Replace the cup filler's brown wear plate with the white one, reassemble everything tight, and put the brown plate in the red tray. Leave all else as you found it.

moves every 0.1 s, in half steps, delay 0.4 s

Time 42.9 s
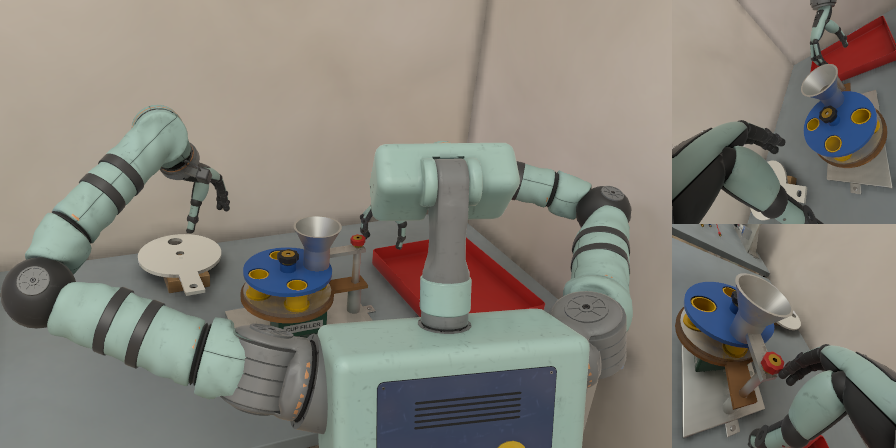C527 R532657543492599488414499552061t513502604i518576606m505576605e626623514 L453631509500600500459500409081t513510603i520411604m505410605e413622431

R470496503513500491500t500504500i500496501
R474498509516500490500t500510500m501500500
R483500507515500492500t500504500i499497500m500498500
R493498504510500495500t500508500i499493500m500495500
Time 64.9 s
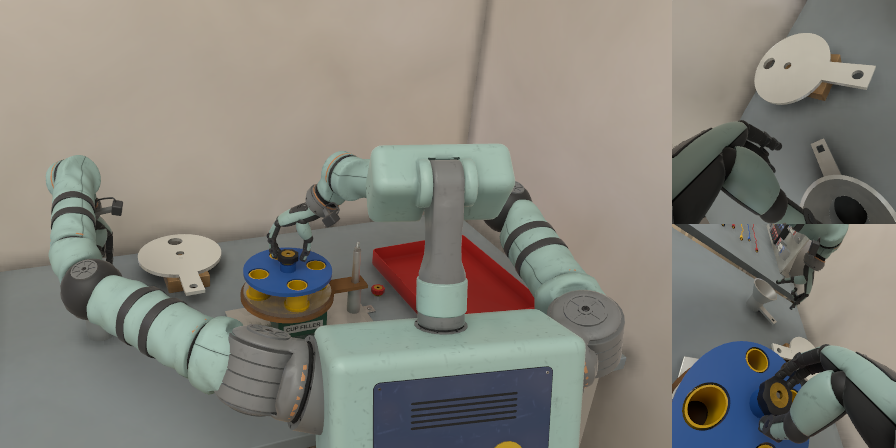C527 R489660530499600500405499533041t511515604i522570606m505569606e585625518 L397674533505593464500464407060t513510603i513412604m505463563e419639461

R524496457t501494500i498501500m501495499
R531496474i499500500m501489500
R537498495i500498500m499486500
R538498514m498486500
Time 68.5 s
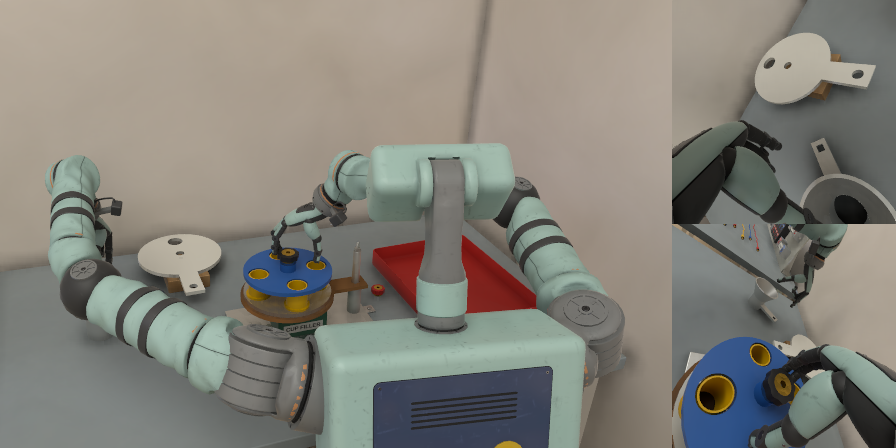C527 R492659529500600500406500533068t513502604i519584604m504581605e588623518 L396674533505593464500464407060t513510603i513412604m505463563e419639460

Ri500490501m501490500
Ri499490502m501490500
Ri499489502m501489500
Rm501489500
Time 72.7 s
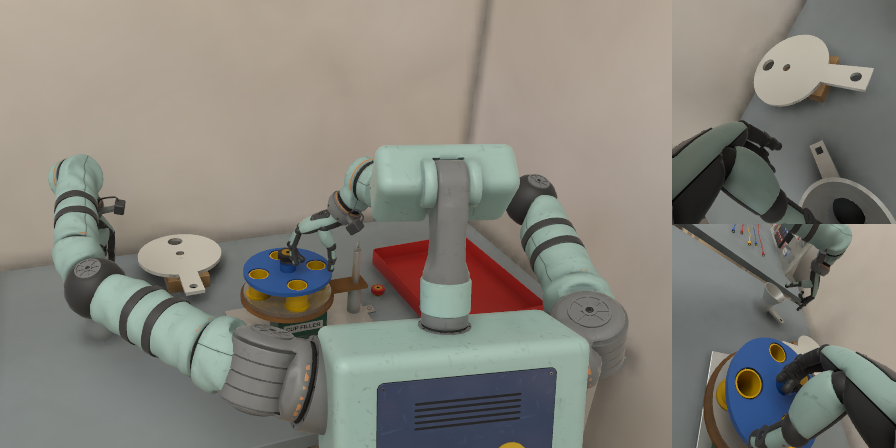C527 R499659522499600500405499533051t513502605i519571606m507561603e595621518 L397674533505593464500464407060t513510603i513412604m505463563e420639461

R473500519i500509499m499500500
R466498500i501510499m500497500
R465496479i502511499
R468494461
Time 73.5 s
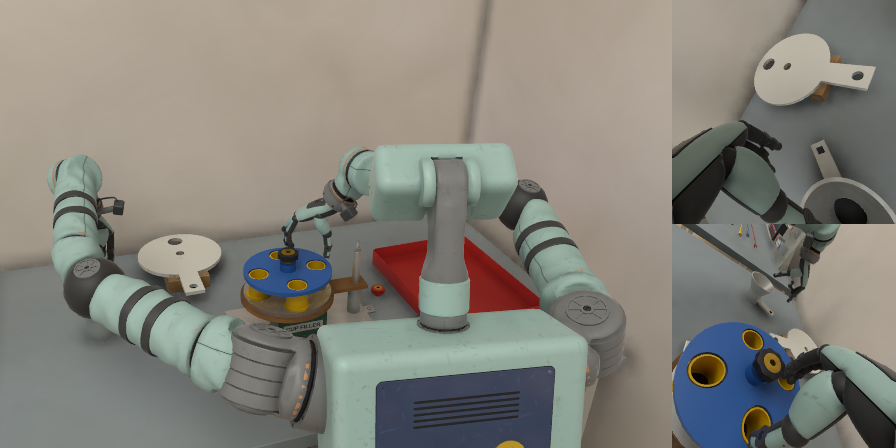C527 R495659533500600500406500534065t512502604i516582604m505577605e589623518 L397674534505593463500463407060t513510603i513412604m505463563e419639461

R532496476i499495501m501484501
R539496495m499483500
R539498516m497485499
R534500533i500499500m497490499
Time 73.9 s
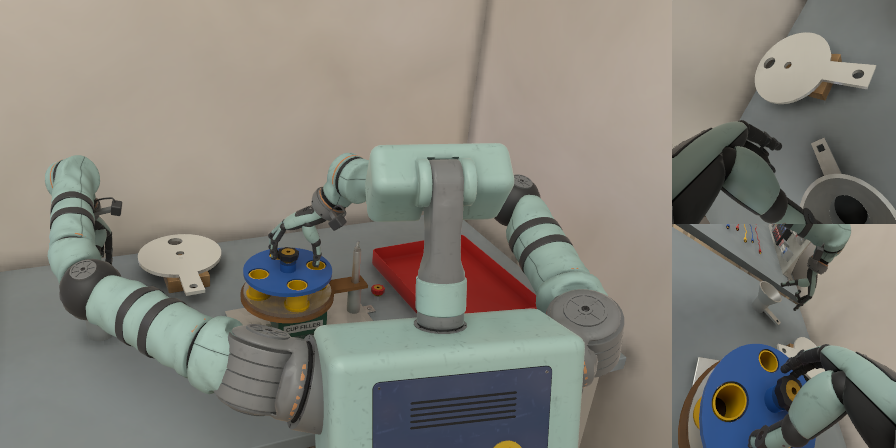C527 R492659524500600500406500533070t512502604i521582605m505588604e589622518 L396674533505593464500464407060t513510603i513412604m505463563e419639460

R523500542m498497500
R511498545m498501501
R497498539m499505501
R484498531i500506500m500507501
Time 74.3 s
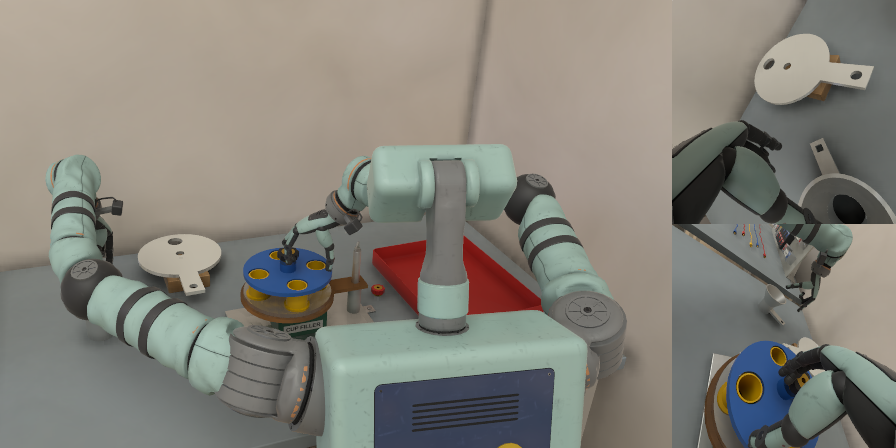C527 R499658521499600500405499532059t512502604i520577605m507571604e595621518 L397673533505593464500464407060t513510603i513412604m505463563e420639461

R474498515i500508499m501507500
R467498498i501508499
R467496479i502507499
R470496462i502505499
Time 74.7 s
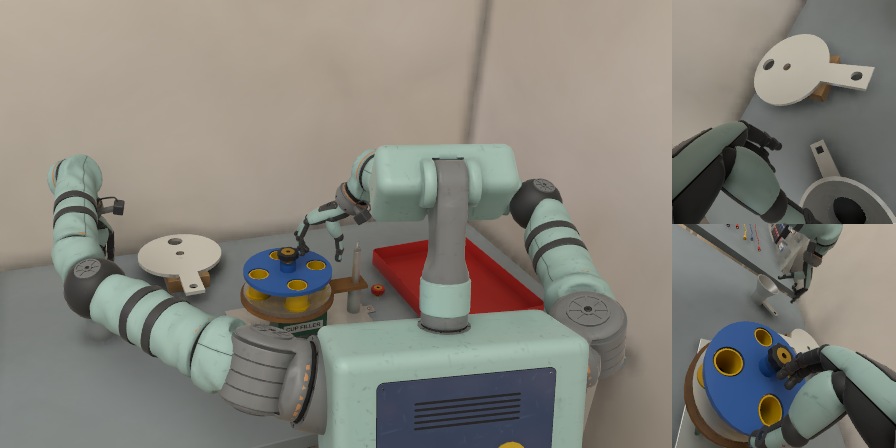C527 R502659531500600500405500532056t513502604i520571606m505570605e597624519 L397673533505593464500464407060t513510603i513412604m505463563e420639461

R473496467i502498500
R474496488t500501500i503496501
R479498500t500505500i501497501m500499500
R484498505m500501500
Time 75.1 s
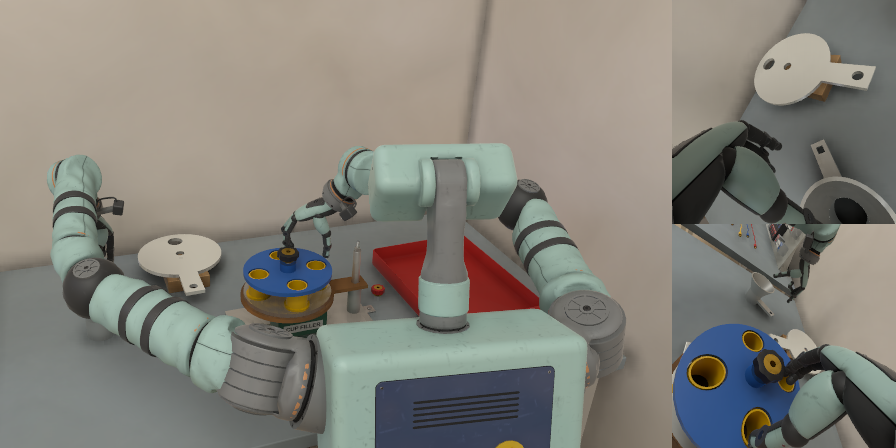C527 R495659533500600500406500533065t513502604i517582604m506576605e591624519 L397674534505593464500464407060t513510603i513412604m505463563e420639461

R491498503t500502500i499495501m500498500
Rt500507500i499492501m500494500
Rt500502500i500494500m500495500
Rt500504500i500493500m500493500
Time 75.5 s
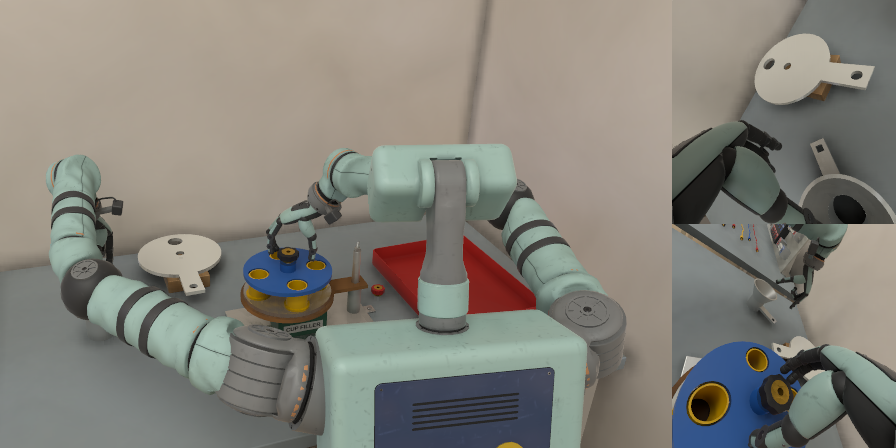C527 R489659529500600500405500533063t513503604i521581605m506577605e585624518 L397673533505593464500464407060t513510603i513412604m505463563e419639461

Rt500508500i500490500m500490500
Rt500510500i500488500m500488500
Rt500501500i500499500m500499500
Rt500507499i500498499m500498499
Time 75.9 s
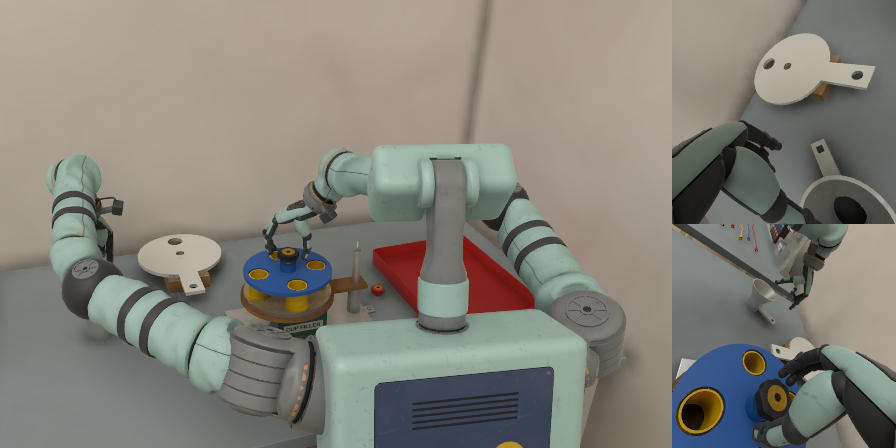C527 R488659530500600500405500533052t513509605i520574606m505573605e583624517 L397674533505593464500464407060t513510603i513412604m505463563e420639461

Rt501514497i499495499m500495498
R503498497500496500500t501519496i499491499m500492498
R502496499500484500500t501516496m500492498
R502496499500474500500t501517496i499489499m500489498
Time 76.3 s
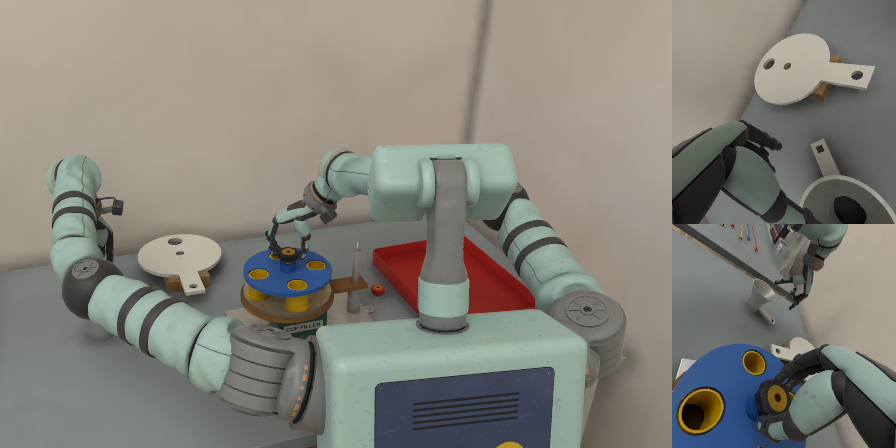C527 R488659530500600500405500533038t513514605i520565606m505565605e583624517 L397674533505593464500464407060t513510603i513412604m505463563e420639461

R502496499499470502500
R502496499499468502500
R503494497502468501500t501518496
R503496497502468501500
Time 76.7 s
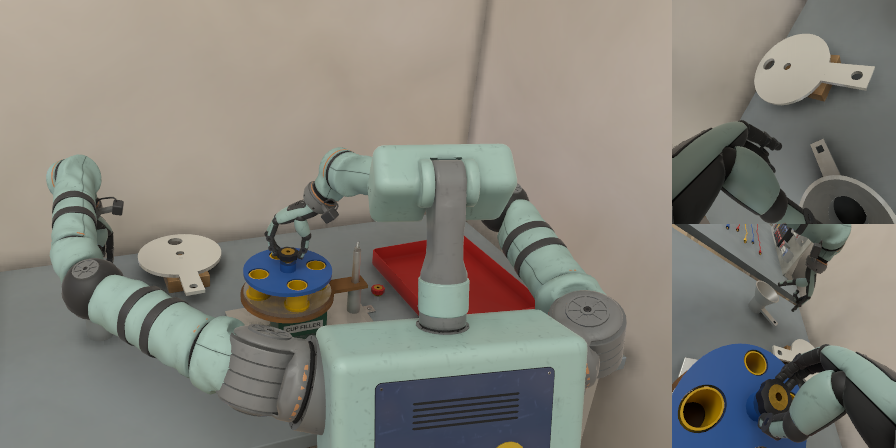C527 R488659530500600500404500528035t513517604i520565605m505565605e583625518 L397674533505593464500464407060t513510603i513412604m505463563e420639461

R503496497500468500500
R502494499500472500500
R502486499500484500500
R503478497
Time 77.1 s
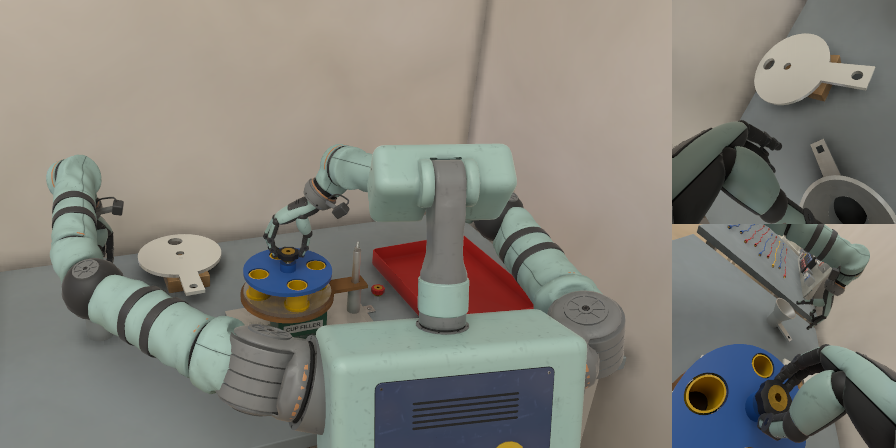C527 R488659530500600500400500501035t513517604i520564606m506564605e581630518 L397674533505593464500464407060t513510603i513412604m505463563e420639461

R503476497
R503478497500500500500
R503486497
hold
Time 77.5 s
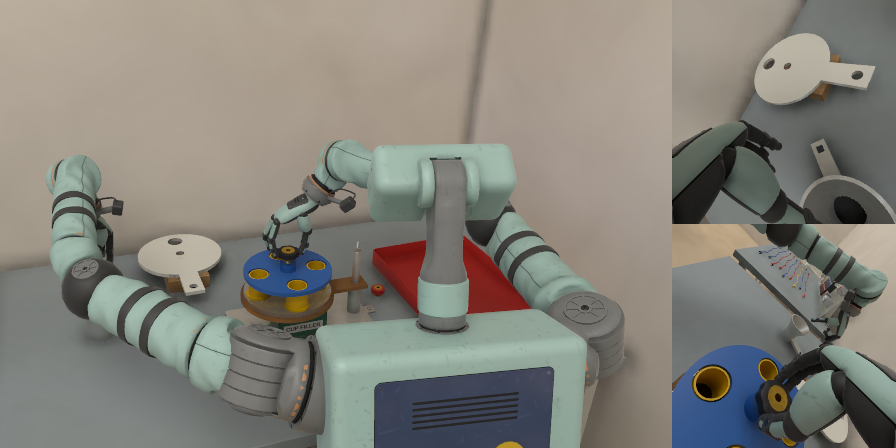C527 R488657530500600500401500484035t512517604i520564606m506564605e579631517 L397674533505593464500464407060t513510603i513412604m505463563e420639461

R502496499
hold
hold
hold
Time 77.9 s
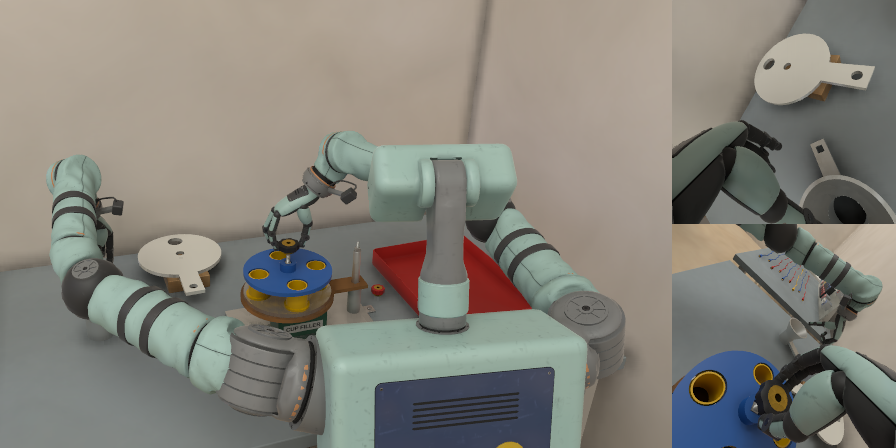C527 R488654530500600500401500484035t512517604i520564606m506564605e578630517 L397674533505593464500464407060t513510603i513412604m505463563e420639461

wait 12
Rt503518496i499491498
hold
hold
hold
hold
hold
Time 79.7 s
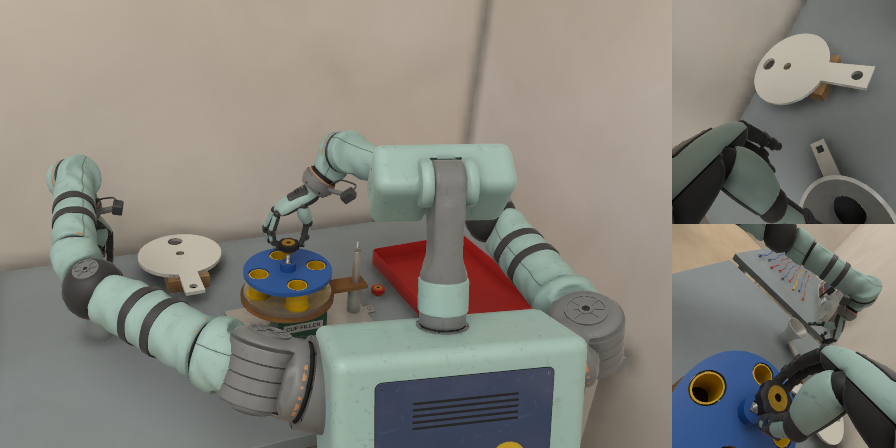C527 R488654530500600500401500484035t513517604i520564606m506564605e578629517 L397674533505593464500464407060t513510603i513412604m505463563e420639461

Rt500519496m499491498
hold
hold
hold
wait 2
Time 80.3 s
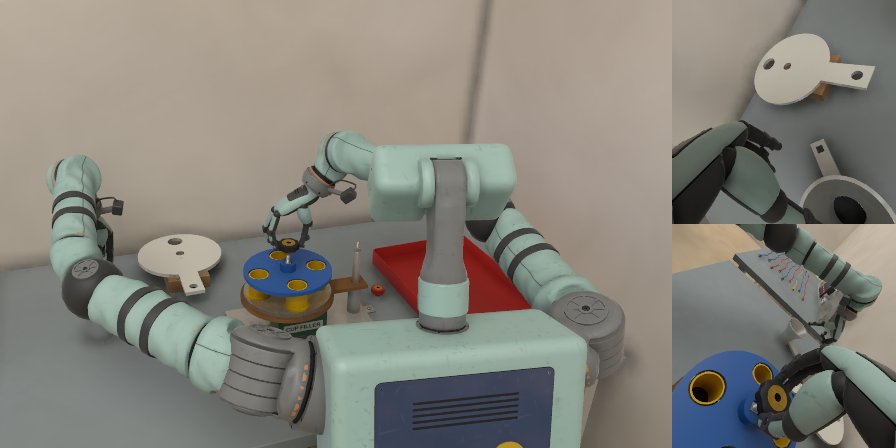C527 R488654530500600500401500484035t514516604i520564605m505564605e578629517 L397674533505593464500464407060t513510603i513412604m505463563e420639461

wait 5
R513472500500506500500 L516476496502502499500t500499500i500501500
R527450502500514500500e519466500 L533456495506502495500t500496501i500503501
R556444507500522500500e549460505 L559446493508504494500
R584454513500526500500e579472508 L582448492511506493500t500495501i500502500
R602476517499526502500e593488510 L594454493511506491500t500493502i500503501m500500499
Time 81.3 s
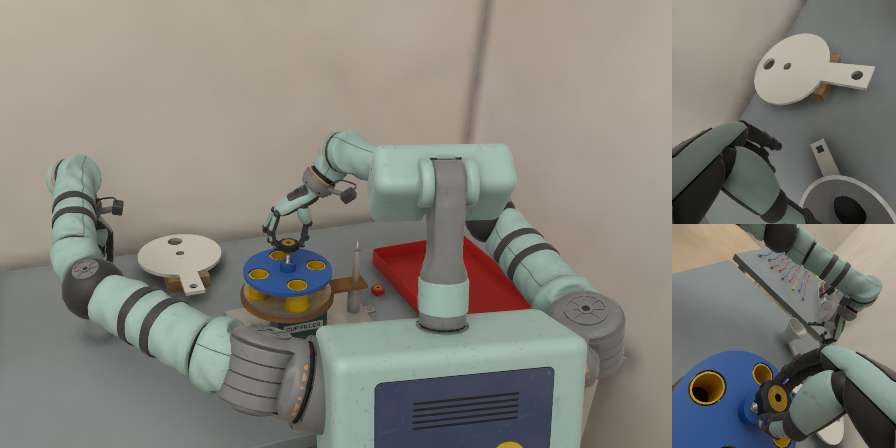C527 R488653530500600500401500485035t513516605i520564605m505564605e579628517 L397673533505593464500464407060t513510603i513412604m505463563e419638460

R605498518500526500500t500518495m500491497e603502504 L598460494510506488500t500485502i500512502m500500497
R603520519500528500500e601510499 L600468495510506488500t500496500i500501499m499500500
R599536520500528500500e599516493 L600470493510506488500t500499499m500500501
R593552516498528499500 L600472493510506488500t500501499i500497498
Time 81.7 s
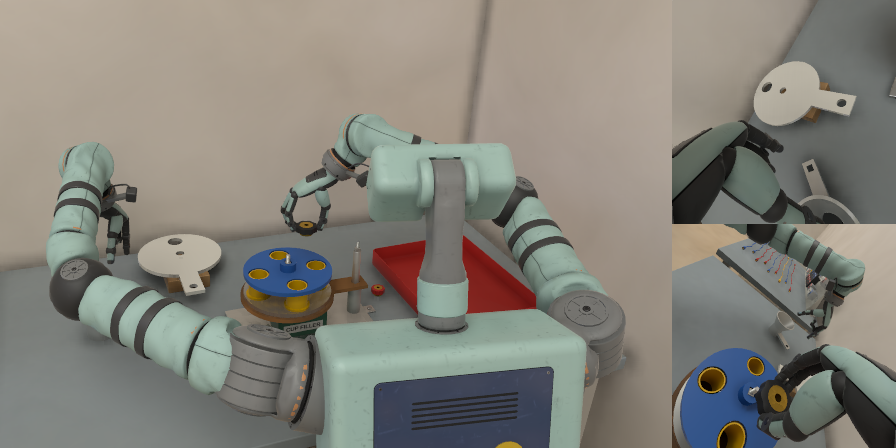C527 R498644532500600500400500499035t513517605i520564605m505564605e590622518 L408664533507595469496469405054t513507604i513416606m505463563e417636455

R586562514499528498500 L602474494510506488500t500498499i500502499
R574574512499526498500 L602478494510506488500t500496500i500505500
R564582511500526500500 L602480494510506488500t500494501i500507501m500500499
R551590510500528500500 L604482494512506489500t501481499i501520499m500500498
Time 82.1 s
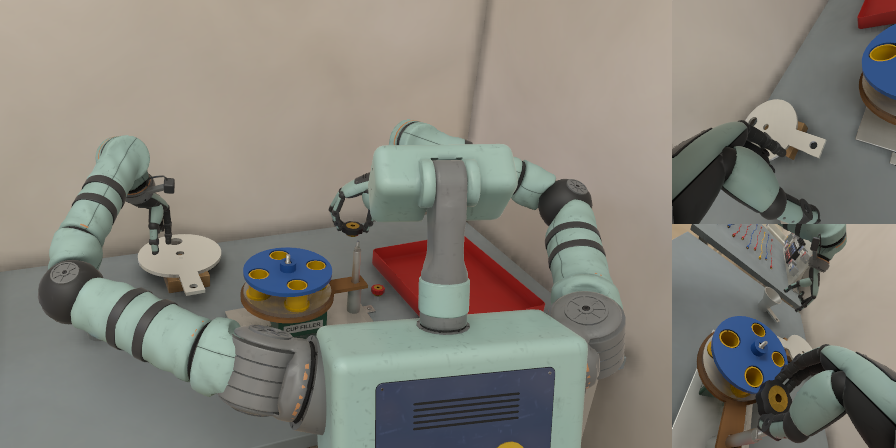C527 R523649537499600501403499523035t512516604i520564605m505564605e618624517 L432657532513596477489478403044t513499605i513421606m505463562e415633450

R540594506500528500500 L604484494512506489500t500497500i500504500m500501500
R529596502500526500500 L602490494510506488500t500500499i500501499m500500501
R520594502500524500500 L602494494510506488500t499500500i500503500m500500501
R510578501501520498500 L598502494509506490500t500490499i500514498m500500498
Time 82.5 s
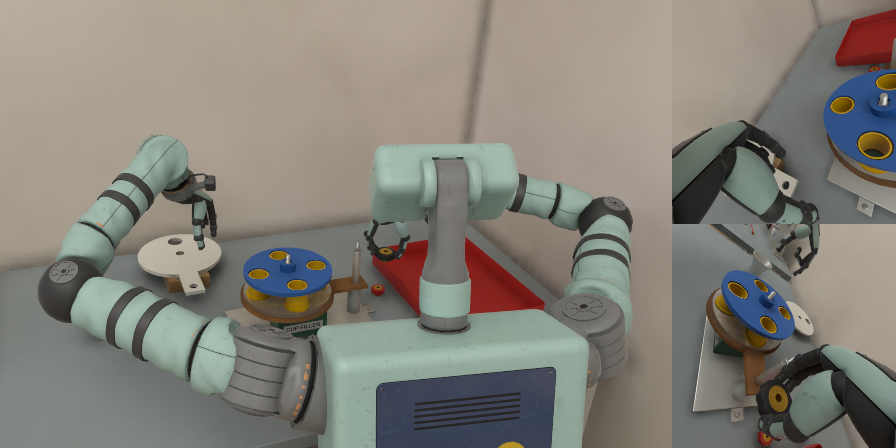C527 R538667540499600501409499543035t512516604i520564605m505564605e632632513 L454653531520597483483486402036t513494605i513427606m505463562e416634452

R502558499500514500500 L587512495509506490500t500497500i500502500m499500500
R501542498500508500500 L556524496506504494500m500500501
R501530498 L524530497503502497500m500500501
R501514498 L507520496
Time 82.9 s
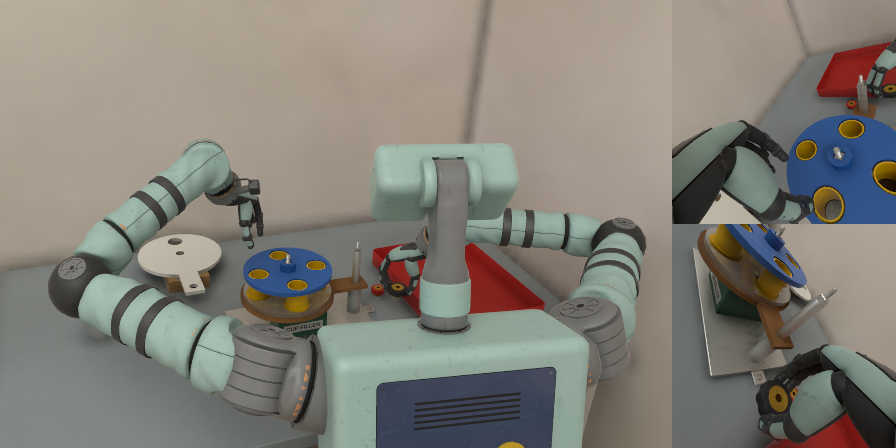C527 R544686541499600500418499558035t512516604i520564605m505564605e636639512 L474651530525596489479494402028t513489604i513433605m505463562e417635456

hold
hold
hold
hold
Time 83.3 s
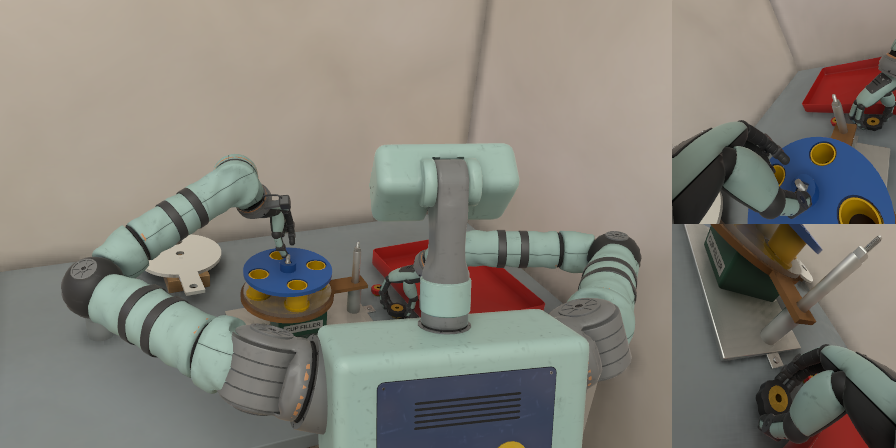C527 R544697541499600500422499563035t512516604i520564605m505564605e635646512 L487657530529595492476500403023t513486604i513436605m505464562e419639460

R501498498
hold
L498498499
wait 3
R501500498t501509499i500496500m500495499 L501510498501500498500
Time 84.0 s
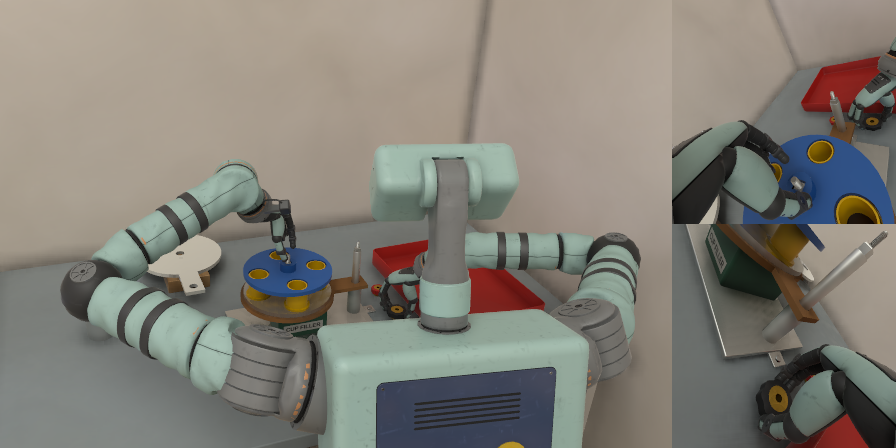C527 R544697541499600500422499563035t512516604i520564605m505564605e635646512 L487658530529595492476500403024t513486604i513435605m505464562e419639460

Rt500499500i500499500m500499500 L501524498
Ri500501500m500501500 L501528498
R502498499t500499500i500502500m500502500 L502524499
R502498499t500499500i500503500m500503500 L502516499
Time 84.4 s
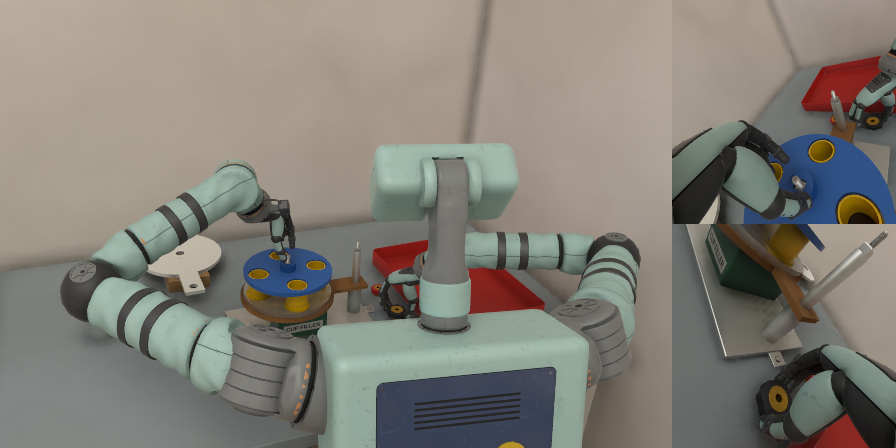C527 R544697541499600500422499563035t512516604i520564605m505564605e635646512 L487658530530595493476500403024t513486604i513435605m505464562e419639460

Rt500498500i500503500m500503500 L501510498
Rt500493500i500506500m500506500
Ri500504500m500504500
Rt501496500 Lt500497500i500502500
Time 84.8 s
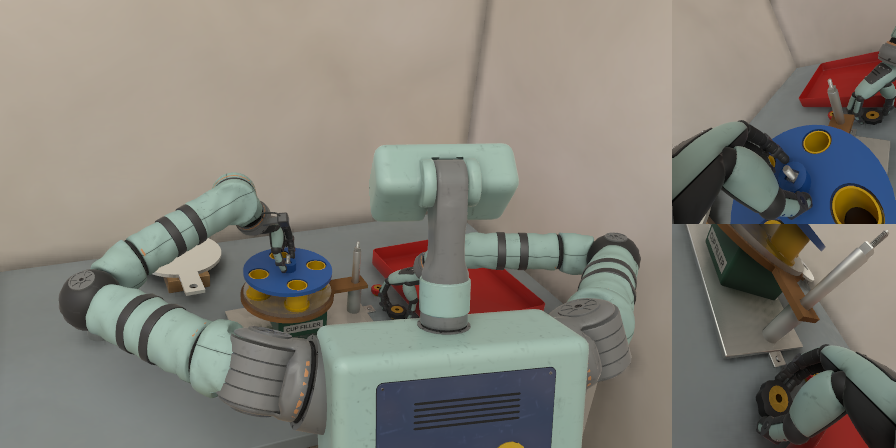C527 R544697541499600500422499563039t512514604i520566605m505565605e635646512 L487664530530595493476500403024t513486604i513435605m505464562e418643459

Lt500494500i500504500
hold
Lt500495500i500504500
Lt500496500i500504500
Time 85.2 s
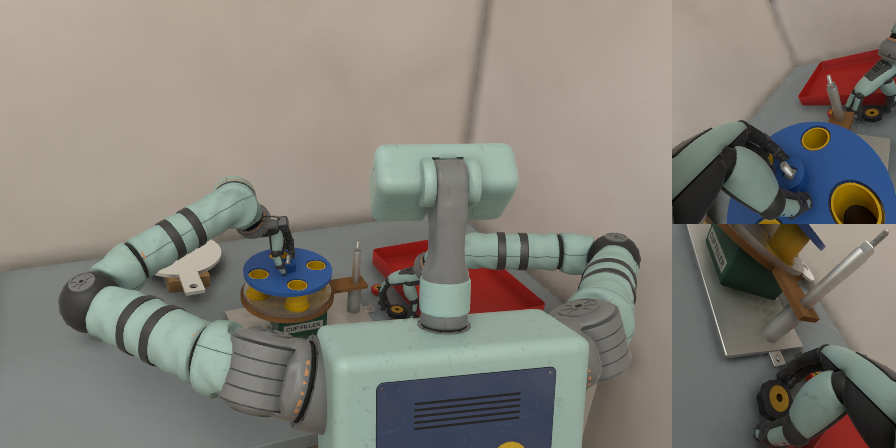C527 R544697541499600500422499563050t512508604i520571605m505570605e635646512 L487665530530595493476500403024t513486604i513435605m505464562e418643458

Lt500499500i500501500
Lt501487497i501513497m500500499
Lt502473490i503526490m500500497
R501494498 Lt504465484i505534484
R501480498 L501494498i506533485m500500497
R501466498 L501492498t504465484i506534484m500500497
R501462496 L501490498
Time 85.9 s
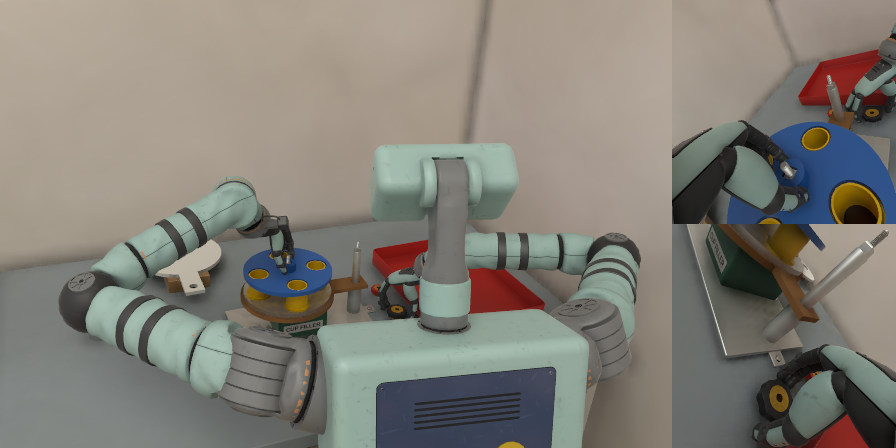C527 R544697541499600500422499563050t513508604i520571605m505571605e635646512 L487665530530595493476500403016t513480605i513440605m505464562e418643458

R501464496 L501484498m500500497
R501476498 L503470497
L503456497
L501450498m500500498
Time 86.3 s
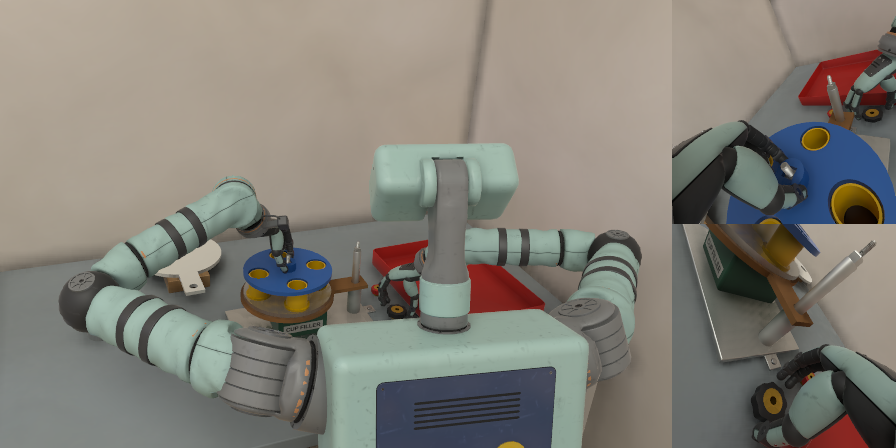C527 R544693541499600500422499563050t513508604i520571605m505571605e635643512 L487665530530595493476500403013t513478604i513441605m505464558e418643459

L501452498
L501468498
Lm500499498
hold
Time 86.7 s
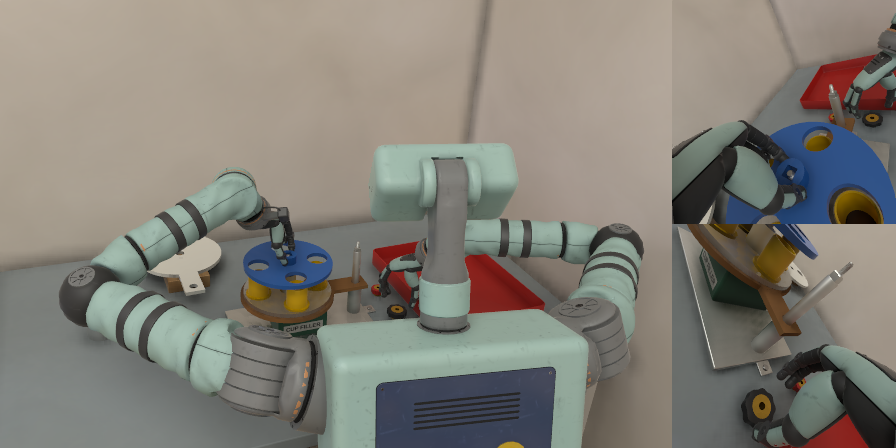C527 R544689541499600500422499563050t513508604i520571605m505571605e636641512 L487660530530595493476500403013t512478604i514441605m505464556e419640459

hold
hold
hold
R499496496 L503496497
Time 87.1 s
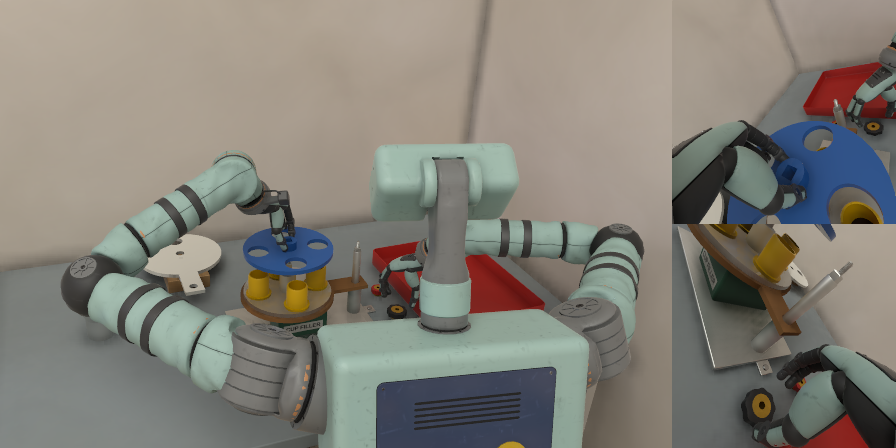C527 R544690541499600500422499563050t513508604i520571605m505571605e636641512 L487653530530595493476500403013t512478604i514441605m505463554e419637460

hold
R501496498
Lt506466484
hold
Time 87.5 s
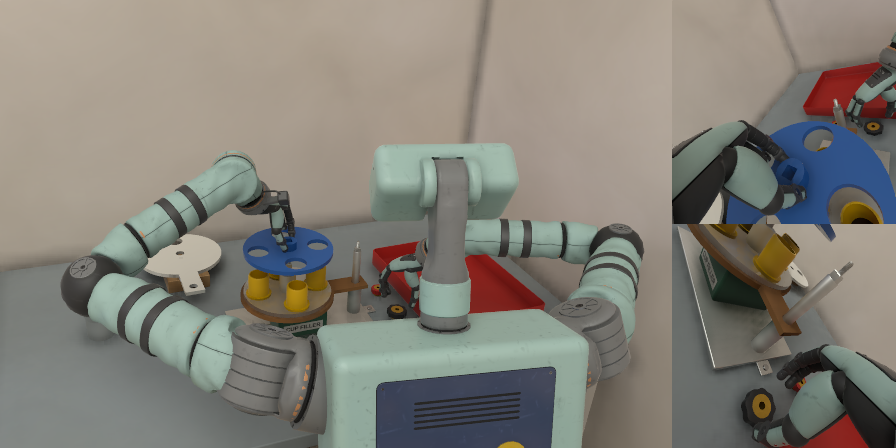C527 R544690541499600500422499563050t513508604i520571605m505571605e636641512 L487654530530595493476500403014t512478604i514441605m505462553e419637460

L497492495
L483478486500498500500
L463464476500494500500
L440456465500490500500
L421454457500486500500
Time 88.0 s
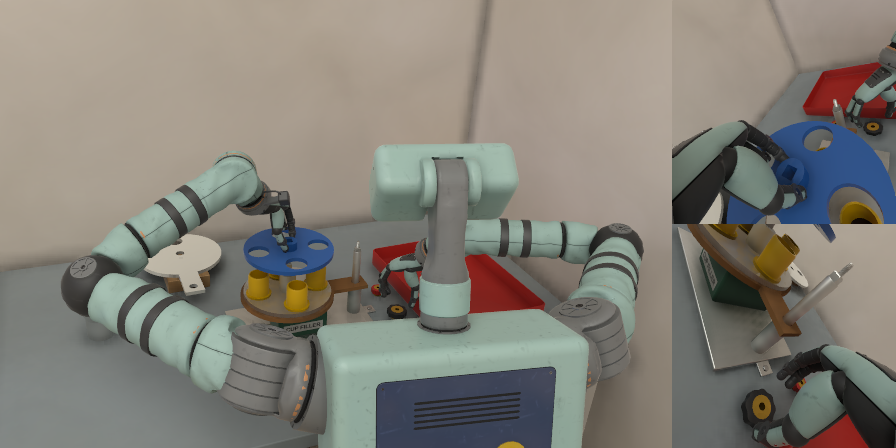C527 R544689541499600500422499563050t513508604i520571605m505571605e635641512 L487654530530595493476500403014t512478604i514441605m505462553e419637460

L411460450500486500500
L407464448500488500500
L407470448498488499500
L407476448498486499500t506465484
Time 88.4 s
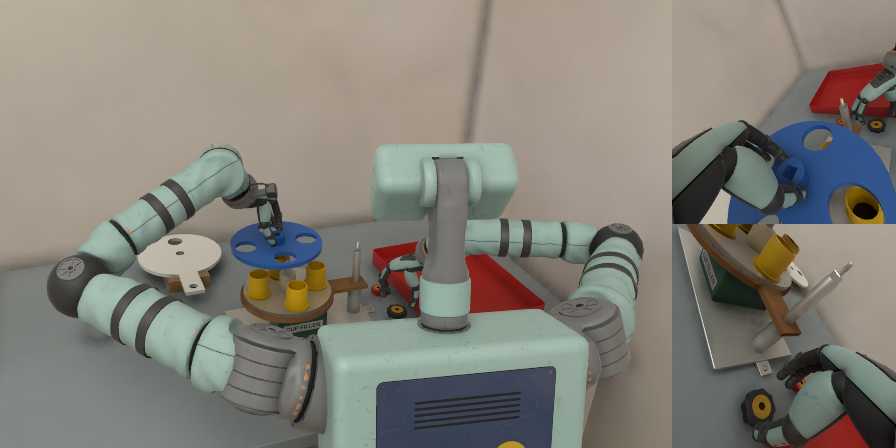C527 R544689541499600500422499563050t513508604i520571605m505571605e635641512 L479648526531595494480500402014t513478604i514441605m505462553e416633452

L405480448499486502500
L406486446499486502500
L406494446498486501500
L406500446498488501500
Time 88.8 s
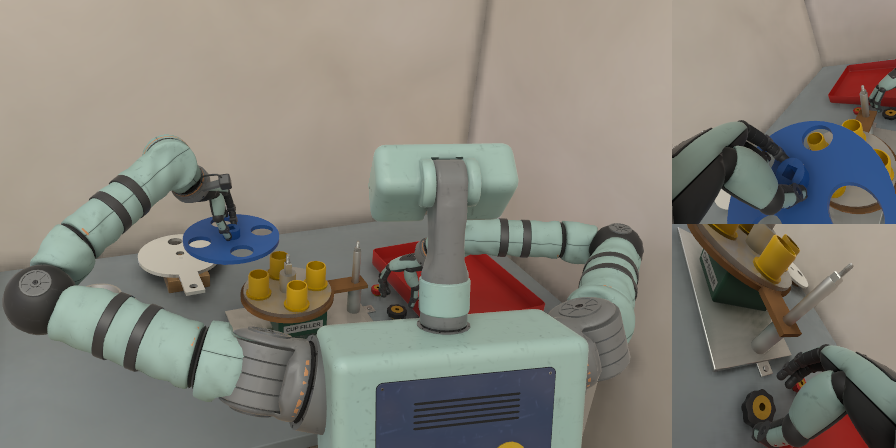C527 R544689541499600500422499563050t513508604i520571605m505571605e635641512 L457640514532595497491500400014t513478604i514441605m505462553e412622425

L405508448500488500500
L407518448500486500500e517492459
L411530450499486502500e504514468
L417540451498488501500e499522475
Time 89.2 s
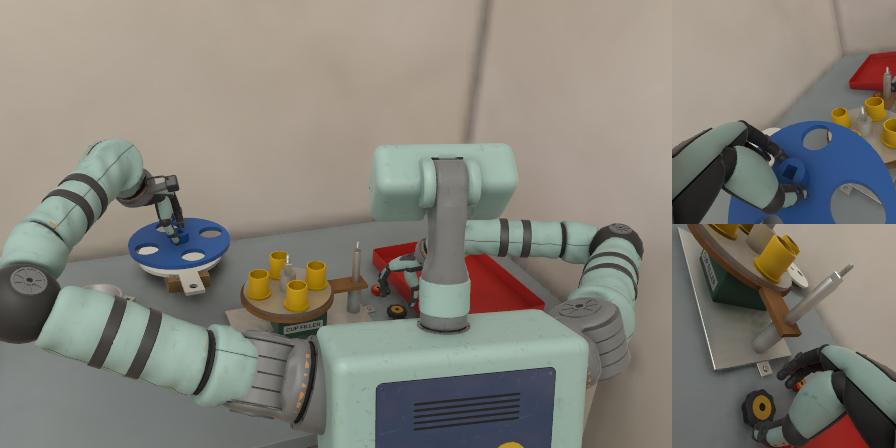C527 R544689541499600500422499563050t513508604i520571605m505571605e635641512 L438638504532595500501500400014t514478604i514441605m505462553e418610408

L424554456498488501500e495522482
L431566460498486501500e494520486
L442576465498486501500e493522489
L452586471498488501500e492520498
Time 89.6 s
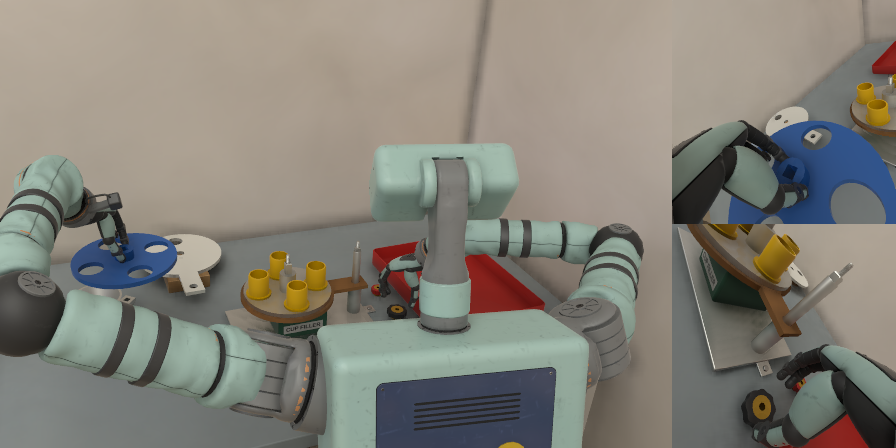C527 R544689541499600500422499563050t513508604i520571605m505571605e635641512 L417643494532595504511500401014t514478604i514441605m505462553e423608397

L463592478499488502500e493516504
L472596483499486502500
L481596486498486501500
L490590491498488501500
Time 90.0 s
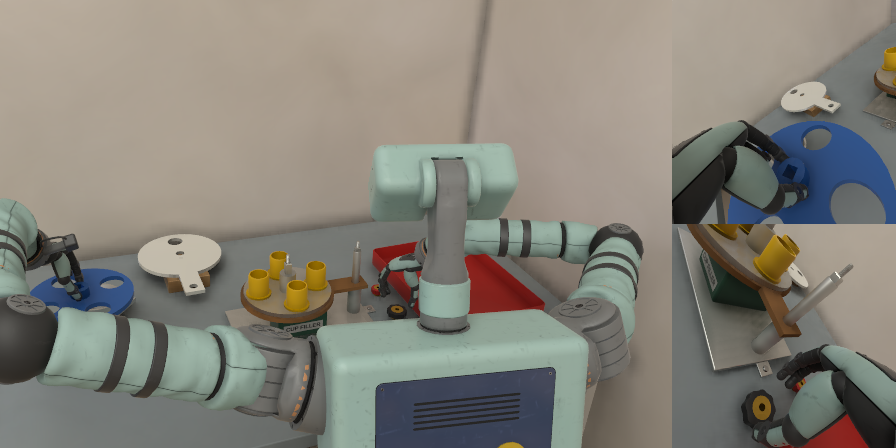C527 R544689541499600500422499563050t513508604i520571605m505571605e635641512 L401658485532594506521499402014t514478604i514441605m505462553e422612393

L495576494499490502500e484518518
L499558496499494502500e485520514
L502540499
L502528499
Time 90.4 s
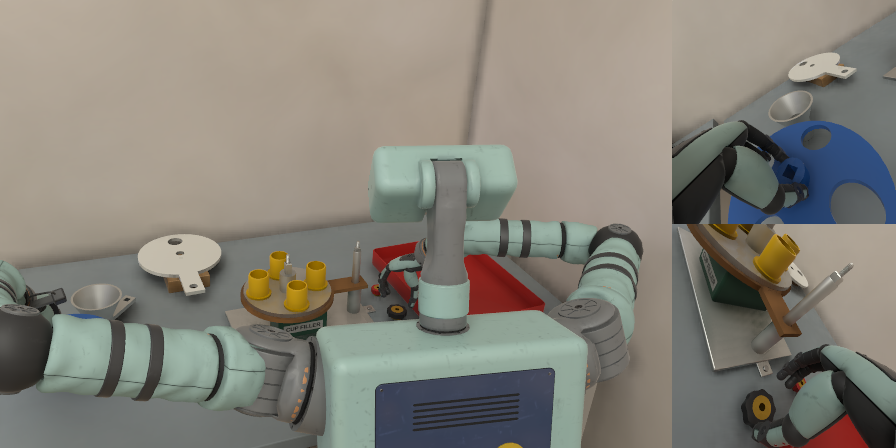C527 R544689541499600500422499563050t513508604i520571605m505571605e635641512 L394680481531595509530499405014t514478604i514441605m505462553e421615394

L502512499
hold
hold
L502498499500498500500
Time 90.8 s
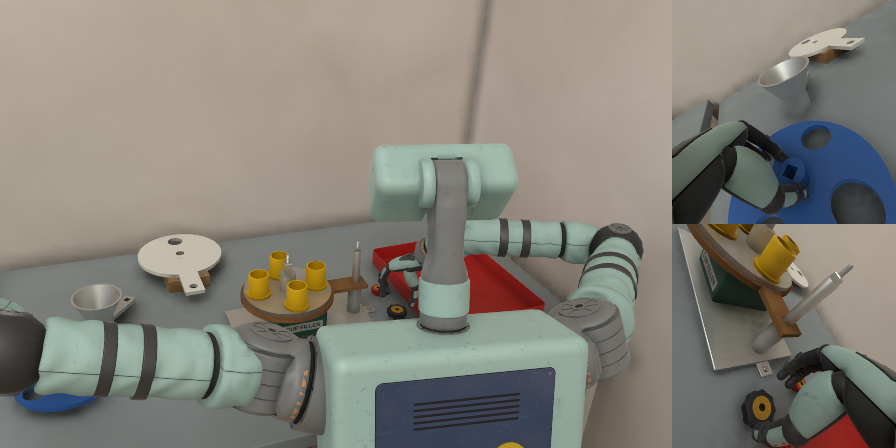C527 R544689541499600500422499563050t513508604i520571605m505571605e635641512 L393694481531595510535498406014t514478604i514441605m505462553e418619397

hold
L502496499500500500500
L502498499t503473489i503527490
Lt501490498i501510498
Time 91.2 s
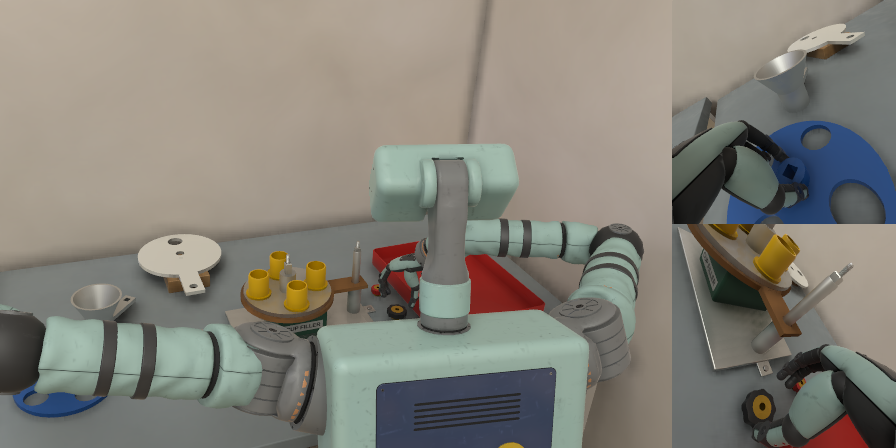C527 R544689541499600500422499563050t513508604i520571605m505571605e635641512 L393696481530595510535498406014t514478604i514441605m505462553e417619398

Lt500501500i501500500
Li502499500
L501494498t501501500i501498500e499508498
L502472499t500502500i500498500
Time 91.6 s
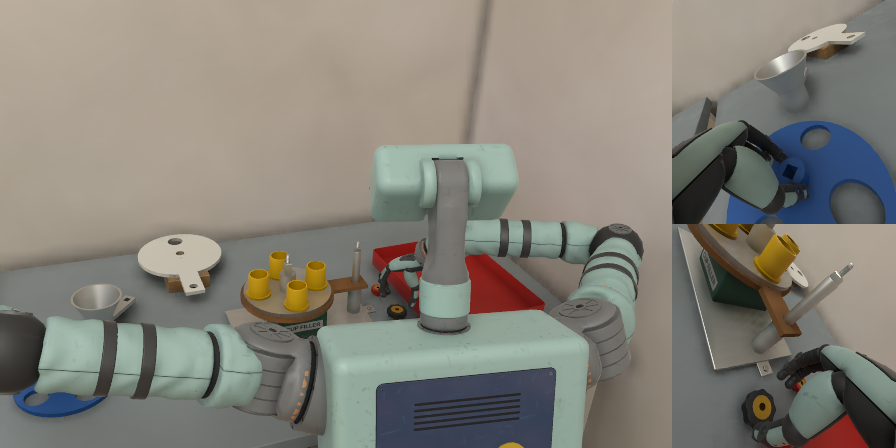C527 R544689541499600500422499563050t513508604i520571605m505571605e635641512 L393696481530595510535499406014t514479604i512441605m505462553e417619398

L506448500500502500500t500506499i500495500m500500502
L519430506500508500500t499508499i499495500m500501505
L536420517500516500500t499505500i499497500m500502506
L558424530501520498500t499502500i499500500m500501506
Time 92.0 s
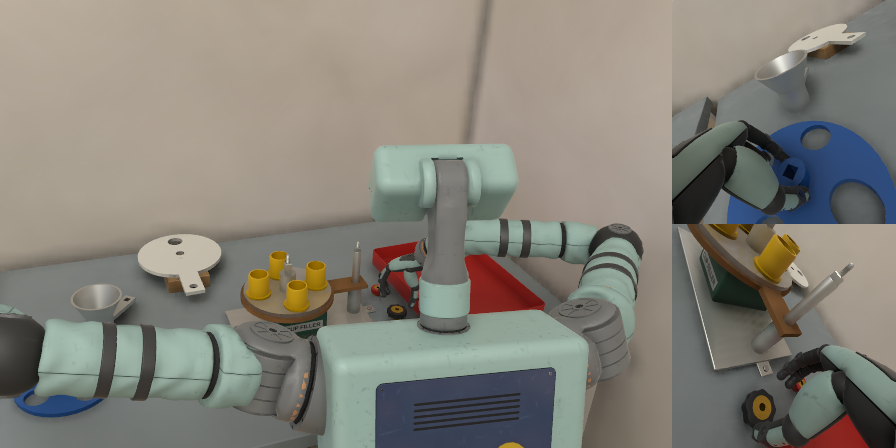C527 R544689541500600500422499563050t513508604i520571605m505571605e635641512 L393696481530595510535498407018t514481605i514438605m505462553e417620397

L572434537501522496500m500500505
L581442542501524498500t499499500
L587446545501524498500
L588452546501522496500
